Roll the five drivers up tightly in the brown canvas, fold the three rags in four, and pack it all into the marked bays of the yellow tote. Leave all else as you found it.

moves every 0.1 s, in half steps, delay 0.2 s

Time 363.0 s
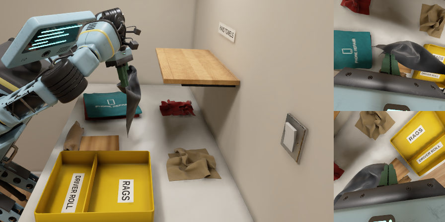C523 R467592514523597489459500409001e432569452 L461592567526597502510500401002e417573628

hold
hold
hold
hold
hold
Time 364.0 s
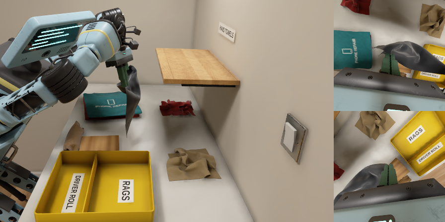C523 R467592514523597489459500409001e432569452 L461592567526597502510500401002e417573628

hold
hold
hold
hold
R506514500 L506514500
R510530498 L511532499
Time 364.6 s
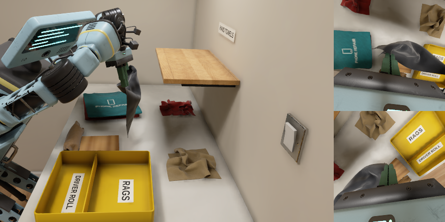C523 R467592514523597489459500409001e432569452 L461592567526597502510500401002e417573628

R515548495500502500500 L515550498
R517560493 L517562496
R514564493 L514568493
R508562497 L510566495
R504560495e505524483 L505564497e508526509
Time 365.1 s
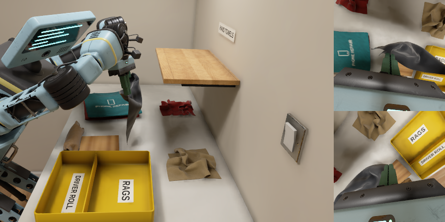C523 R470602513523597489459500409001e434574450 L464602567526597502510500401002e419578630

R502558494 L502564494e508526507
R500556494502502501500 L497564495502500501500e508528507
R494556495503504503500 L491564495500500506500e508530507
R485556492502504504500 L484562494499500507500e506530508
R477554493502504504500 L474560493499500507500
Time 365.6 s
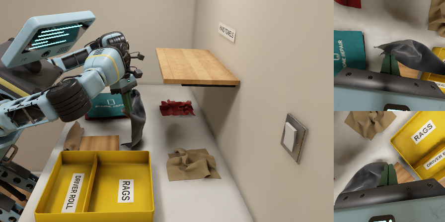C523 R471618512523597489458500409001e436581445 L465619565525597503510500401002e422587632

R470554495503506505500 L466560494499500507500
R464554495503506505500 L461560493499500507500
R461550493502506504500 L458558493499500507500
R461546493502506504500 L457558491501500508500
R461546493503506505500 L456558493499500510500
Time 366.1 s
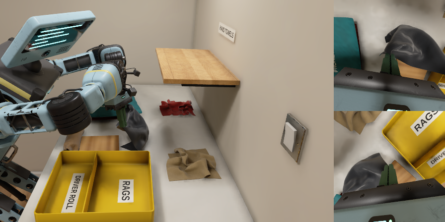C523 R464633510519598491454500411001e437589440 L458636563519598502510500401002e423595634

R464542492505508507500 L458556493499500510500e502522504
R466538494503510508500 L458556493499500510500
R464534492502510507500 L457552491498500511500
R463532494505508507500e495514485 L456552493499500513500
R464532495505508507500e493508483 L457550494499500513500
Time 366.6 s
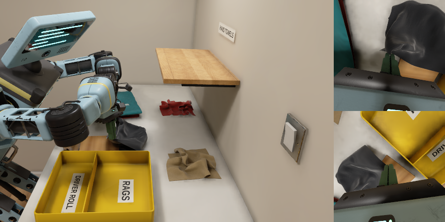C523 R454645508513599492448500415001e437595436 L446652561511599501510500401002e424602635

R469526496503506505500e496510489 L463540494499500510500
R477518499502502504500 L470528498498498509500
R487508499 L484512500499500504500
L494506500
hold
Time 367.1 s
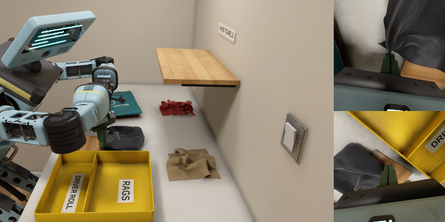C523 R446652507508600495443500418001e436598432 L436663559501600500510500401002e424609636

hold
hold
L508494497
L517490493
L526488488
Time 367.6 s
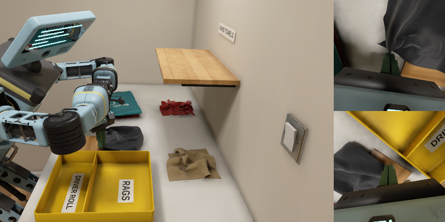C523 R445653506507600495444500417001e436599432 L435664559500600500510500401002e424610636

L533488487
L537490485
L539494483
L533498487
L522498490
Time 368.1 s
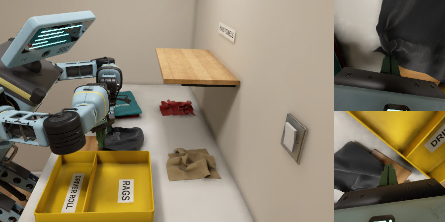C523 R445653506507600495444500417001e436598432 L444661556500600500510500401002e426609632

L511500496
L504500498
hold
hold
L497500500500500500511
L494496500500498500519
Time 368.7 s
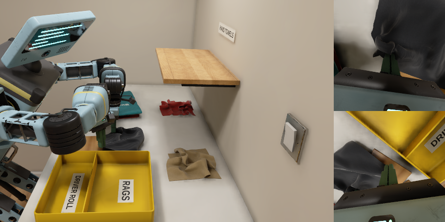C523 R445653507507600495444500417001e436598432 L448661554500600500510500401002e427609629

L486488504
L476480509
L474480517
L479488527e488488526
L485496538e482490535
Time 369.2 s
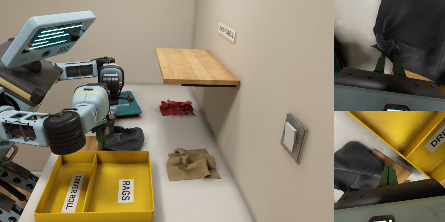C523 R445653506507600495444500417001e436599432 L445659555500600500511500401021e427608630

L490500547500500503500
L494508543
L496516531
L498522520
L499524513
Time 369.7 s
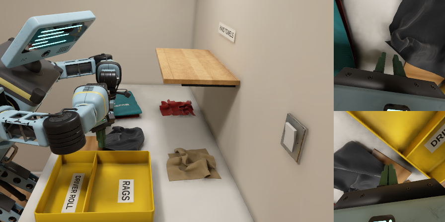C523 R445653507507600495444500417001e436598432 L441658565499600500511500401021e422607639

L500516506
hold
hold
hold
L506500502
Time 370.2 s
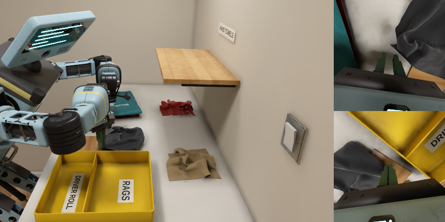C523 R445653506507600495444500417001e436599432 L441662568499600500511500401021e420609642

L513500506
L519502509
L522504509500502497500
L520504504
L516506500
L511508496
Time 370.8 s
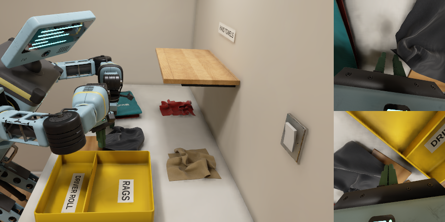C523 R445653506507600495444500417001e436598432 L445662569500600500511500401021e420610643

L507510495
hold
hold
hold
L500502500
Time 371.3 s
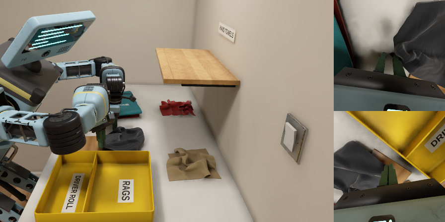C523 R445653506507600495444500417001e436598432 L447664569500600500510500401021e421611642

L501508498
L500510500499500502500
L500508500
hold
L500506500
L500504500
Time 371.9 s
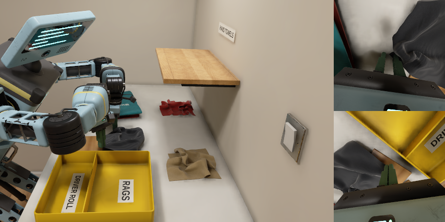C523 R445653506507600495444500417001e436598432 L447665569500600499510499401020e421612642

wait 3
L500506500502500501497
hold
L500504500502500501496
hold
L501504498500500500496
L500506497
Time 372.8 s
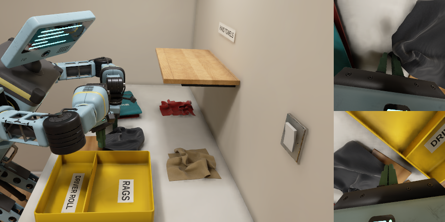C523 R445653506507600495444500417001e436599432 L447665568500600500510500401013e421612641

L500504497500500500497
hold
L500506500502500501495
L501506498
hold
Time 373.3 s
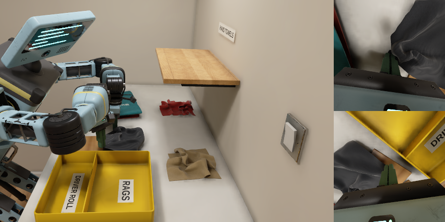C523 R445653506507600495444500417001e436599432 L447665568500600499510499400002e421612641

hold
hold
L500504500
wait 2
L496504499
L492504501
L484504500
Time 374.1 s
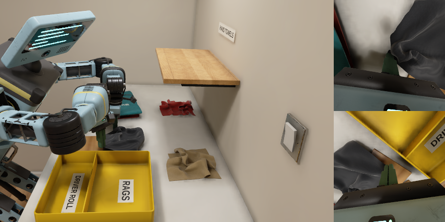C523 R445653506507600495444500417001e436599432 L448665568500600500510500400000e421612640

L479504500
L473504500
L473504500
L473504500
L472504502
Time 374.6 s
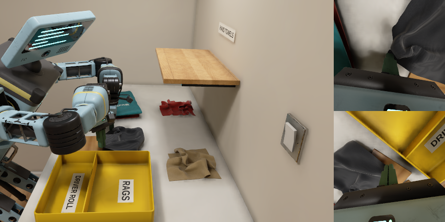C523 R445653506507600495444500417001e436599432 L443665567500600500510500400000e421612641

L472504502
L473504500
L473504500
L473504500
L475504502
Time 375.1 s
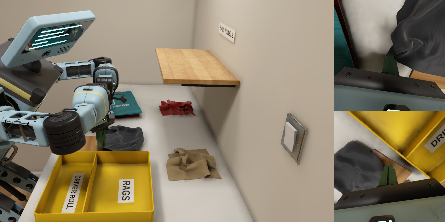C523 R445653506507600495444500417001e436599432 L436665567500600500510500400000e420612643

L480504501
L486504501
hold
hold
hold
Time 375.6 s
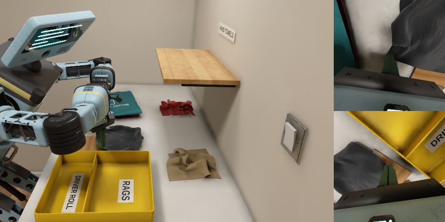C523 R445653506507600495444500417001e436599432 L431665567500600500510500400000e419612644

hold
L498496499500500500510
L500490494500500500526
L502490489
L506494484500500500514
L506498484
L505500488
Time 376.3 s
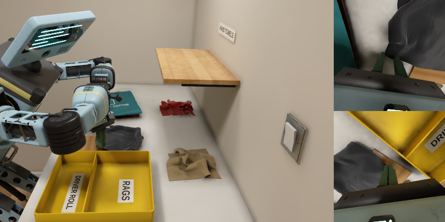C523 R445653506507600495444500417001e436599432 L431663566500600500510500400026e420612643

L502500494
hold
hold
hold
L499508502
L499516502502498501500
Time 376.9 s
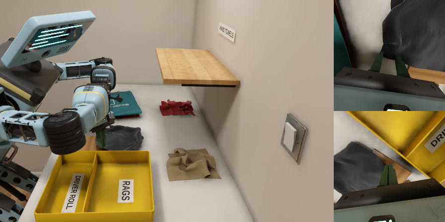C523 R445653506507600495444500417001e436598432 L433663563500600500510500400034e422612640

L499514502
L500508500
L500508500
hold
L500506500
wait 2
L500506500501500498495
hold
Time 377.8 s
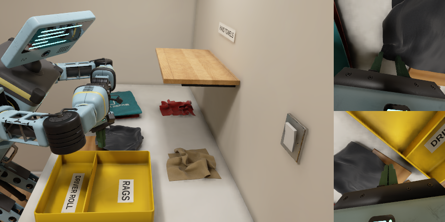C523 R445653506507600495444500417001e436599432 L432665564500600500511500401034e422613640

hold
L499504502
L499504502502500501495
hold
L499506502
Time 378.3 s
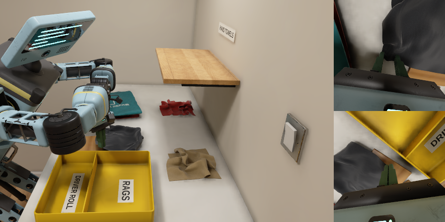C523 R445653506507600495444500417001e436599432 L432665564501600500511500401029e422613640

hold
L499506502502502501495
hold
hold
L499504502
L499504502500500500495
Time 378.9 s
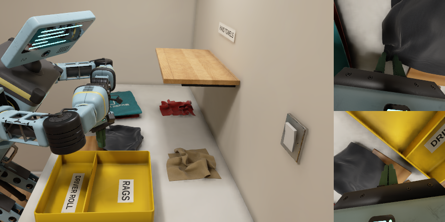C523 R445653506507600495444500417001e436598432 L432665564500600500510500401019e422613640

hold
L500506503
hold
L499506502502500501495
hold
L499504502
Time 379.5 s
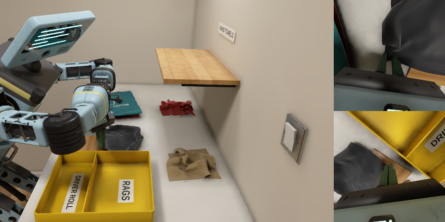C523 R445653506507600495444500417001e436599432 L432665564500600500510500401015e421613640

hold
L500506503502500501497
hold
hold
L499504502
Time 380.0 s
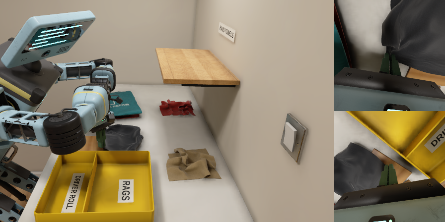C523 R445653507507600495444500417001e436599432 L432665564500600500510500401004e422613640

L499504502500500500495
hold
L500506503
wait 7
R503494500 L501490498501500498500
R503486500 L503472497503500497500
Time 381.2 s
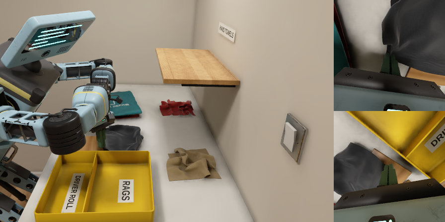C523 R445653507507600495444500417001e436599432 L432665564500600499510499401002e421613640

R502474501 L507450495504500493500
R502466501498500499500 L511436496502500491500
R507458501498500496500 L518430500502500491500
R514454502497502495500 L526432501502500491500
R520450502497502495500 L531432501501500490500
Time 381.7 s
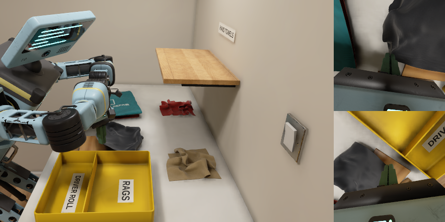C523 R445648507508600495443500417001e436596433 L434655563505600501511501401002e422607639

R521448503495502496500 L533434502501502490500
R523446501495502496500e497466513 L534434503501500490500e494458495
R523442501497502495500e494464513 L536432502499500492500e495454493
R523442501497502495500e494468513 L533432502501500493500e490442496
R523440501 L531432501501500493500e487440491
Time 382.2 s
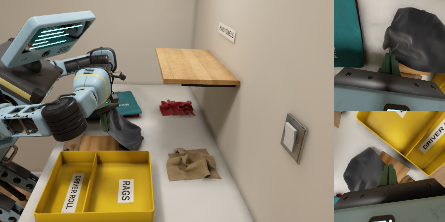C523 R451634507512599491442500418001e435589436 L442637563513599502510501401002e422597637

R520442502498504499500 L528434501e491456489
R521438503 L527434502500500497500e494468489
R523438501498502499500 L527432502e496470483
R523436501497502497500 L526432501e496468480
R523434501498504496500 L524432503500500497500
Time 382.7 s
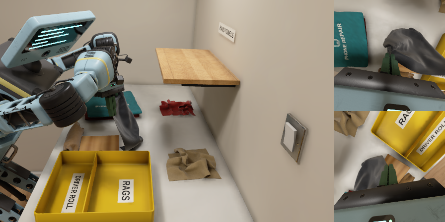C523 R456618508514598489440500420001e434580440 L450619564518598503510501401002e419584634

R523434501 L524432503
R523432501498502499500 L524432503500500497500
R523434501498502499500 L524434500
R520444502e490470523 L518446500501500498500
R514460502498502499500e490474518 L513462501501500498500
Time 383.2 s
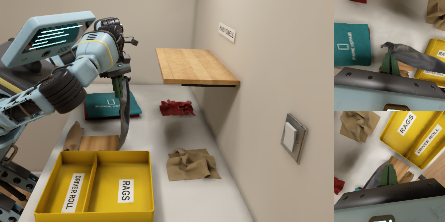C523 R463600508516598488438500421001e432573446 L457600565519598503510501401002e418576629

R507478501e494484510 L507480501
hold
hold
L500500500
hold
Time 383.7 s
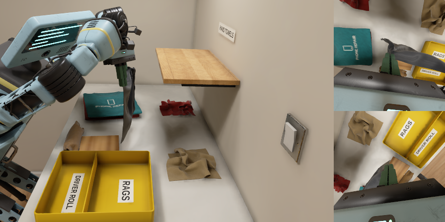C523 R466590509516598486437500422001e431568450 L460591565520598503510501401002e418572625

hold
hold
hold
hold
hold
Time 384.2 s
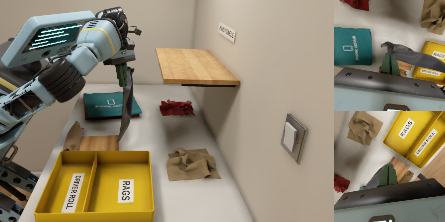C523 R466590509516598486437500422001e431568450 L460591565520598503510501401002e418572625

hold
hold
hold
hold
hold
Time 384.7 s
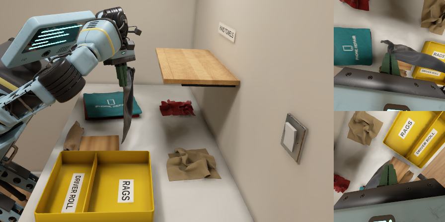C523 R466590508516598486437500422001e431568450 L460591565520598503510501401002e418572625

hold
hold
hold
hold
hold
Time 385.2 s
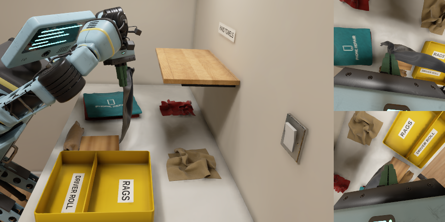C523 R466590508516598486437500422001e431568450 L460591565520598503510501401002e418572625

hold
hold
hold
hold
hold
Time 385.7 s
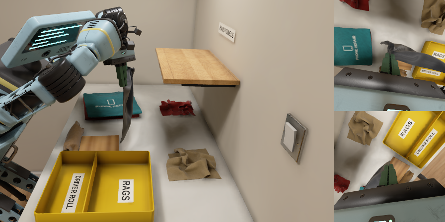C523 R466590508516598486437500422001e431568450 L460591565520598503510501401002e418572625

hold
hold
hold
hold
hold
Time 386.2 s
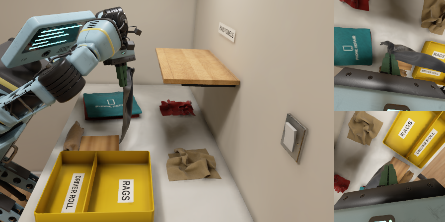C523 R466590508516598486437500422001e431568450 L460591565520598503510501401002e418572625

hold
hold
hold
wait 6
R501504498504500498500 L496514499
R501510498505500497500 L491528495500500503500
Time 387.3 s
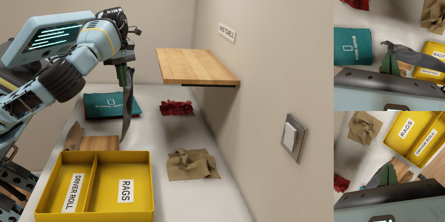C523 R466590508516598486437500422001e431568450 L460591565520598503510501401002e418572625

R503516497507500495500 L488540492499500507500
R504522495510500495500 L487548494499500507500
R505524494511500494500 L490552494499500507500e506522511
R505526497511498494500 L492550493498500509500
R507526498511498494500 L494546495498500509500
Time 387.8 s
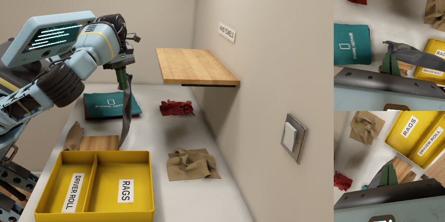C523 R466594508519598492437506422001e431570446 L457599564517599503510501401002e419576627

R507528498511498494500 L497546495499500507500e502510507
R510530498509500492500 L501542496499500504500e496498507
R515528498506500490500 L505536497e500506506
R527530500503500487500 L521534500498500499500e506512500
R538534502502500486500 L538534502500498494500
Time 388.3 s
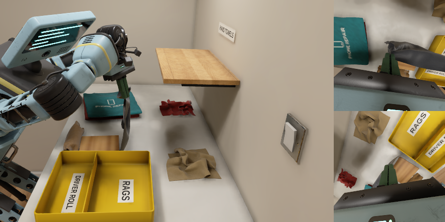C523 R468601507526597502439518423001e431576438 L456612562511599501510500400002e420579629

R544534501502500486500 L544532501501500493500
R543534500502500486500e504516493 L543532503501500493500
R538534502502500486500e504514495 L540534503501500493500
R536536505501500487500e505518497 L538534502500500494500
R536536505502500489500e507520498 L536536502500500494500
